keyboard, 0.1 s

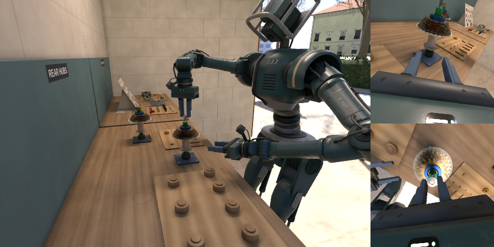R -5 243 908, 0 100 -1, -87 0 49, 23. L 112 358 822, -79 16 59, 60 0 80, 48. Base. Camera 453, -1 30 95, 100 2 0

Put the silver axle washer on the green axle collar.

R> f1 k1 x22
